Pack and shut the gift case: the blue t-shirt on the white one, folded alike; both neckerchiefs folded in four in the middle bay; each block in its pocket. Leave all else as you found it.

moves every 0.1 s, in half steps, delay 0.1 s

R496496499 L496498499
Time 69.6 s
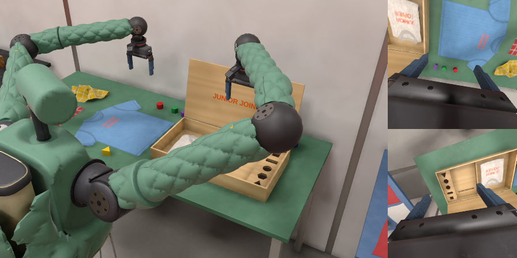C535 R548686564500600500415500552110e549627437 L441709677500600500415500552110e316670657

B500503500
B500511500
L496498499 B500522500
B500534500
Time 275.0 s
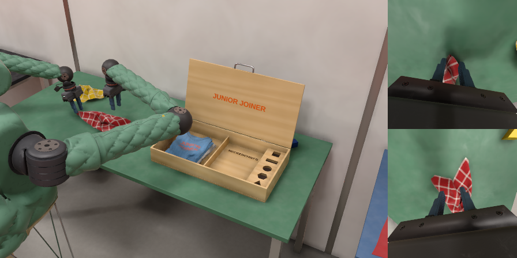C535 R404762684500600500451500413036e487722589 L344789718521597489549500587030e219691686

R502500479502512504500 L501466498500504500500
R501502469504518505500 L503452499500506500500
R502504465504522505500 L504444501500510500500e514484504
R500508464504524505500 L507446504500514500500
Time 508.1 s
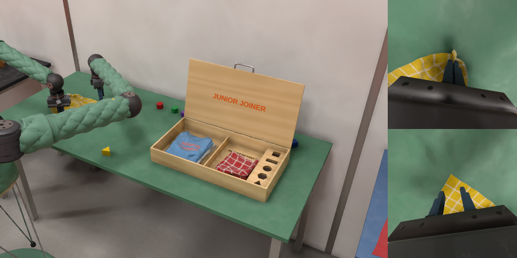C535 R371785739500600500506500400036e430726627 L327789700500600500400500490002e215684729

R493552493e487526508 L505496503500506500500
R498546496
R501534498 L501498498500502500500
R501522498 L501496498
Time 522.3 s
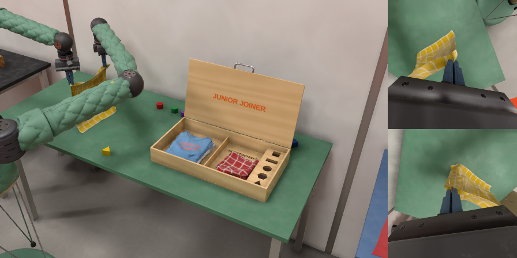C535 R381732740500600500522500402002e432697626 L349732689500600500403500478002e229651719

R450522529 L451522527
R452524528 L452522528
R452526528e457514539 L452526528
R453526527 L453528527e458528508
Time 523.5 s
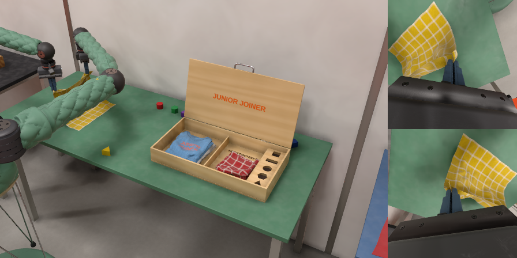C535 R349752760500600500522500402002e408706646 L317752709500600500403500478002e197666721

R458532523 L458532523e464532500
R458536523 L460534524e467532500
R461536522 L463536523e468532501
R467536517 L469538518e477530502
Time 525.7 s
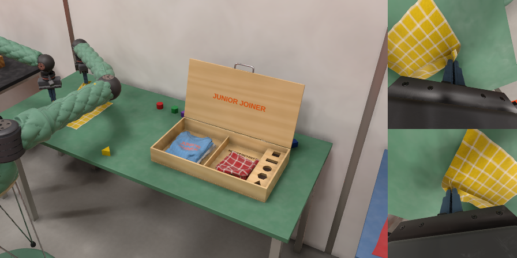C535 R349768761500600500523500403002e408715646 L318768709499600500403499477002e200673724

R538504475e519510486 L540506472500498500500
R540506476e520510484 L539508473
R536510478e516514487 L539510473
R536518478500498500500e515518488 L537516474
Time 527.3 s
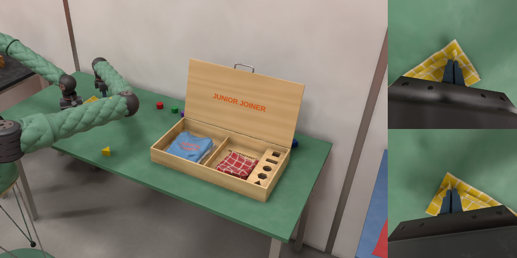C535 R376790746500600500527500404002e427725630 L346790693500600500403500474002e237682729

R502516494 L503518495
hold
R501500498
hold
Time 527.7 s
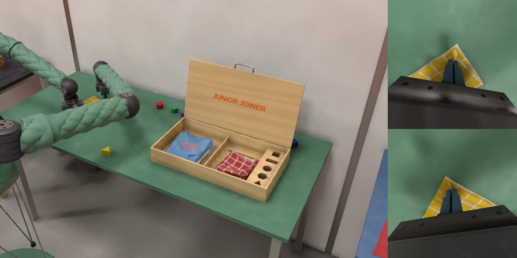C535 R376793746500600500527500404002e427727630 L346792692500600500403500474002e238683729

hold
hold
R499496497
R498496499
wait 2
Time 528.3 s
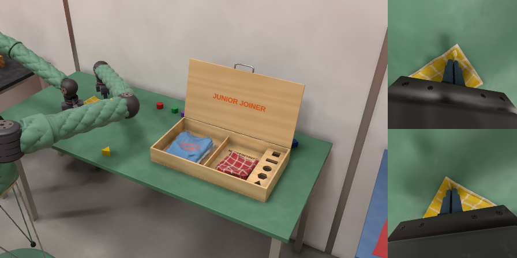C535 R376793746500600500527500404002e426727630 L346792692500600500403500474002e238683729

hold
R501500498 L501504496
R503502499 L502508494
R506504499 L503508492
R506504499 L504504491
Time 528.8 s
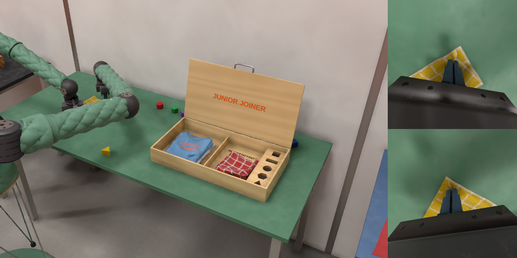C535 R377793746500600500527500404002e426727630 L346794692500600500404500474002e239684729

hold
R501498498
hold
hold
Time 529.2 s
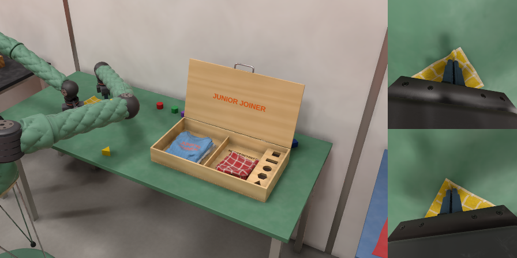C535 R377794746500600500527500404002e426728630 L347794691500600501404500474002e240684729

R501496498501500498534 L501498496499500502534
hold
hold
hold
hold
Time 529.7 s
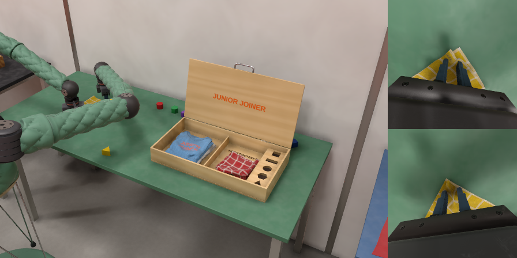C535 R377794746501600500527500404036e426727630 L347794691500600500404500474036e240684729

hold
hold
hold
L499498497
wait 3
R501482498502502501520 L501484498500500500514
R501466498 L501466498500502500500
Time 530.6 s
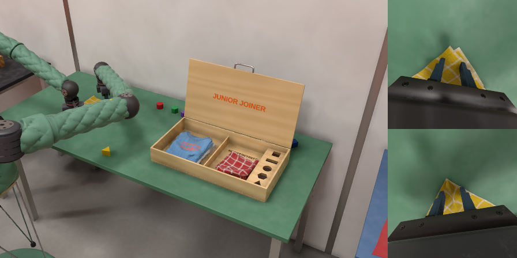C535 R377794746500600500527500404036e427727630 L347794691500600500404500474036e240684729

R499448497500504500500 L499448497500506500500
R499438497 L499438497500510500500e493474496
R501444496499506502500 L498446499503518499500
R502464494501510503500 L497464501503528499500
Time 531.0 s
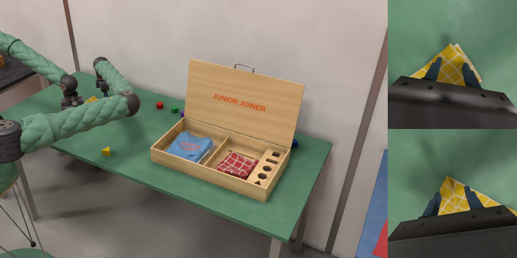C535 R377782746500600500523500403056e428722630 L347782691500600500402500482050e237677728

R503478492501512503500 L495478504503534499500
R503478492499512502500 L492480509503536499500
R502476487499512502500 L488478511503536499500
R501476484501512503500 L487476513503536499500
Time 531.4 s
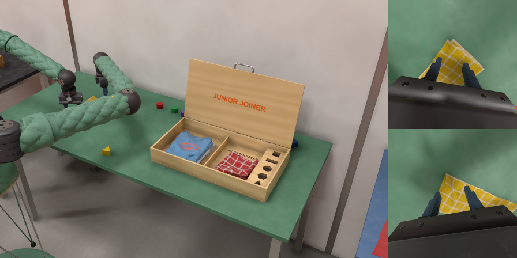C535 R377779745499600500516500401056e429721628 L345779693501600502400501504050e233676728

R502474482501512503500e505494496 L485474516503536499500e478498500
R503474481501512503500 L483474518502536501500e476498501
R503474481501512503500 L481474518502536501500e474498500
R503478481499510502500 L480478520503534499500e471502500
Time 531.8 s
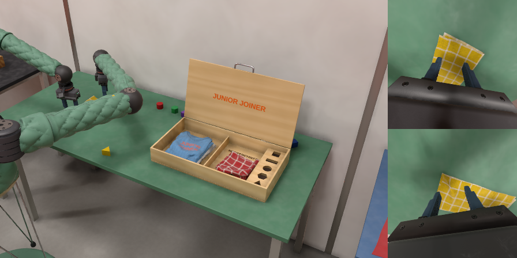C535 R378774742497600501506501400056e432719625 L342774697502600503405501531050e226674727

R502478479499510502500 L480478523503534499500e471504500
R500476478501512503500 L480478523503536499500e471506500
R501480477501512503500 L481480521503536499500e471508500
R501480477499512502500 L481480521503536499500e474508500
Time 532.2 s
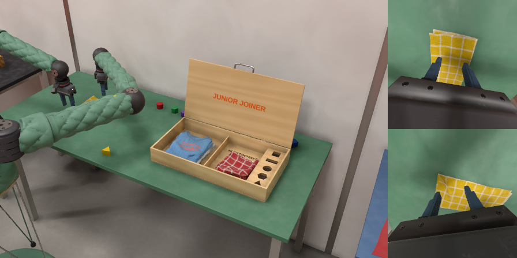C535 R378769738495600501498501400056e435717622 L337770702504600504417501555050e218673727

R498482477499512502500 L483482522503536499500e478510500
R497484479501512503500 L484486521501536498500e481510500
R496488481501512503500 L487488520501536498500
R497490483499512504500 L490490519501536498500
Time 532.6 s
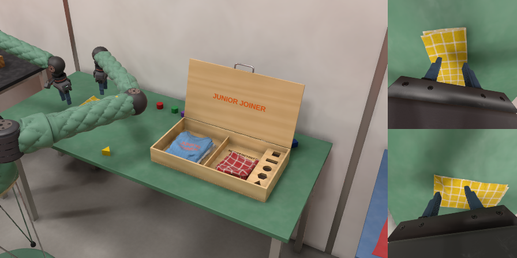C535 R378766734494600501489501401056e438717619 L333767707506600504435501576050e211674726

R495490482499512504500 L492490519501536498500
R493492481501510503500 L492492519501534498500
R492492480501510503500 L494492520501536498500
R492492480501512503500 L495490523501536496500e490514501
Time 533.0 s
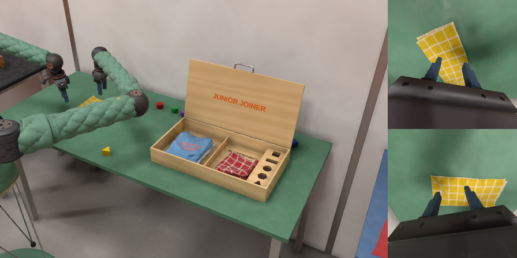C535 R376765730491600502480500402056e440718617 L331765713508600502460501592050e206676726

R492492480501512503500 L496490524501534496500e490510501
R493490478502512504500 L496492524502534497500
R491492477502512504500 L498492525501536498500
R490492479501512503500 L498492528499536497500
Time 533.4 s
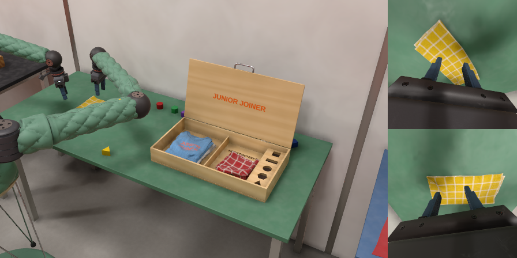C535 R374764726489599504471501404056e442718613 L330764719511599500486501599050e202678725

R488492478501512503500 L498494528499536497500
R488492478501512503500 L499494531502536497500e501514503
R489494476501512503500 L501494527502536497500e505512503
R488494475501512503500 L503492528501536496500e507516504
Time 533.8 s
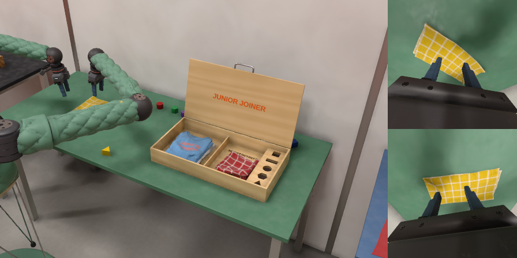C535 R372763722488599505462500407056e444719611 L330763725513599497513501599050e199680725

R486494474502512504500 L503494531499536497500
R487496477501510503500 L502496530501534498500
R488496478501510503500 L501496527501532498500
R489496481501510503500 L502496526501528496500
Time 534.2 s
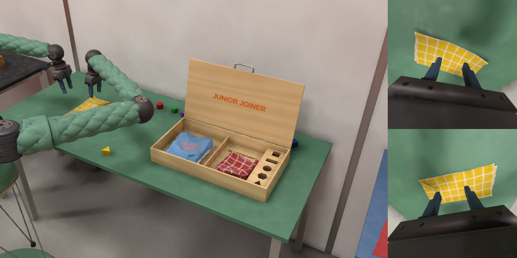C535 R369763718487599507456500410056e446720608 L330763731514599494535501594050e199683726

R492496483501506503500 L503496517499520497500
R493496488501504503500 L502496511501514498500
L502496504503508499500
R499498494
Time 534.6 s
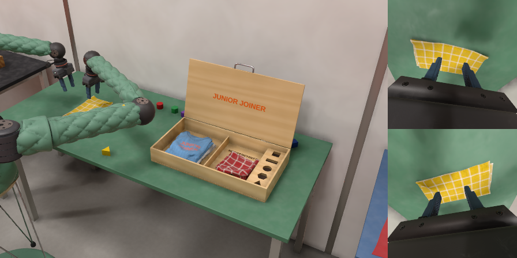C535 R368762715485599508451500413056e447721607 L331763735515599492548500588050e199685726

L499496497500500500500
hold
R501498498500500500497 L501498498500500500504
R497504501 L505506496
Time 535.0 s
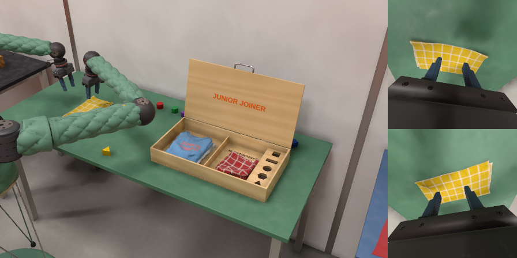C535 R368762715485599508451500413056e447721607 L331763736515599492549500587050e199685726

R493514503 L510514492e524506507
R488524507e486514517 L514524490500498500500
R486532510501498498500e484516521 L519532489
R482538512e483518522 L520538487
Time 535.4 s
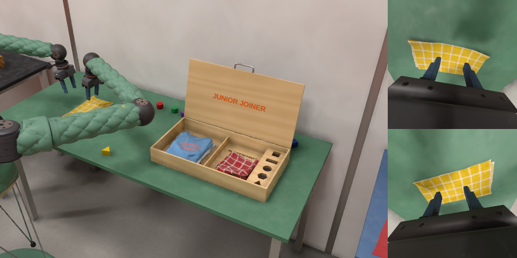C535 R365768717486599508452500412053e445723609 L333768734515599492548500588054e202685727

R482542512500498500500e480528523 L523540487500498500500
R482540512e480532520 L523540487
R483542511500498500500e481532518 L520542487502498501500
R486544507e482530517 L515544488502498501500
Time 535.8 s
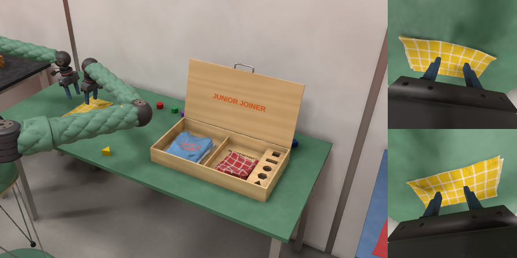C535 R362776719485599507453500412053e442728612 L338776732515599492547500588054e208689729

R489546505500498500500e485532512 L511546491500496500500
R496544502e488530507 L506544494
R498546499e491530503 L502546497
R499540497e492528502 L501540498
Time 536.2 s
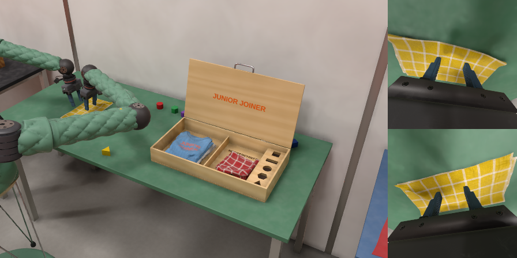C535 R360787721486599507454499411053e440733613 L340787731515599492545500589054e211694730

R501538496e492528502 L499538497
R502528497e493520503 L499526497
R501516498 L499516497
R499506497
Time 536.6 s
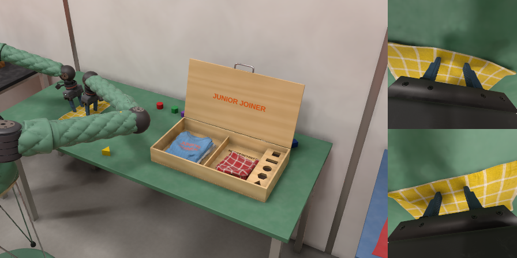C535 R360794721485599507454500411053e440736612 L340794731515599492545500589054e212697730

L499506497
hold
hold
R500504500500500500497 L499506497500500500497
R500504500502500501496
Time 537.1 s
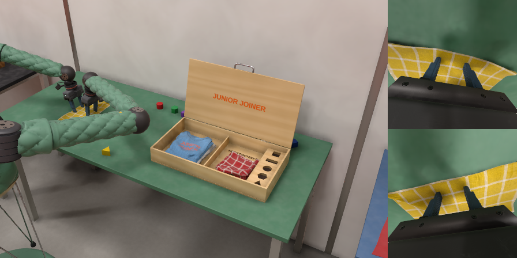C535 R360794721486599507454500411053e440736613 L340794731515599493545500589054e212697730

R499504497502500501508
R499504497500500500497
L499506497500500500497
hold
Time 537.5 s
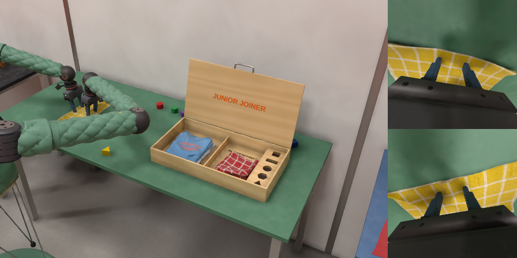C535 R360794721486599507454500411047e440736613 L340794731515599492545500589048e212697730

R499504497502500501497 L499506497500500500497
hold
R501504498500500500497 L499506497500500500497
hold
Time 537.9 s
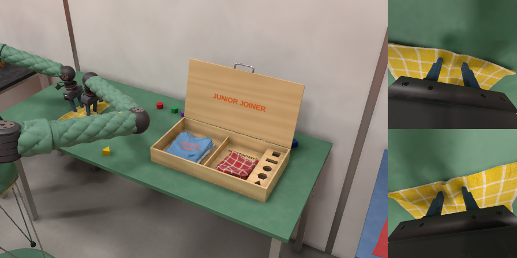C535 R360794721486599508454500411041e440736613 L340794731515599492545500589043e212697730

R499504497500500500497 L499506497500500500497
hold
R499504497500500500497 L499506497500500500497
hold
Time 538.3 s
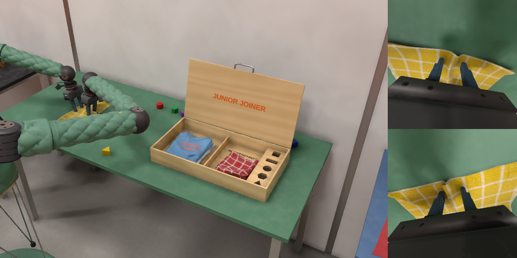C535 R360794721486599507454500411036e440736613 L340794732515599492545500589038e212697730

R501504498502500501497 L499506497500500500497
hold
R501504496500500500497 L499506497500500500497
hold
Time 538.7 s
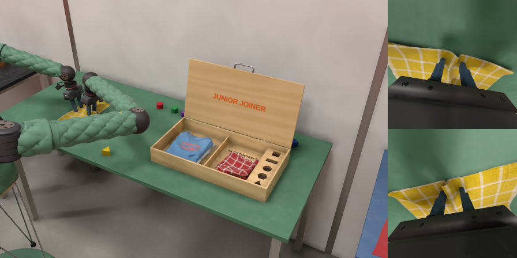C535 R360794721486599508454500411030e440736613 L340794732515599492545500589032e212697730

R501504498500500500497 L498506496500500500497
hold
R501504498500500500497 L499506497502500501497
hold
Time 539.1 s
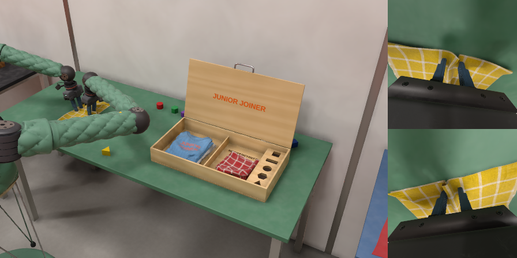C535 R360794721486599508454500411024e440736613 L340794732515599493545500589027e212697730

R499504497500500500497 L499506497499500502497
hold
R499504497500500500497 L499506497500500500497
hold
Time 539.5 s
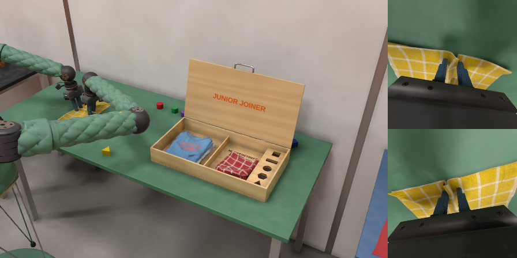C535 R360794721486599507454500411019e440736613 L340794732515599492545500589021e213697730

R499504497501500503497 L499506494500500500497
hold
R501504498500500500497 L499506497500500500497
hold
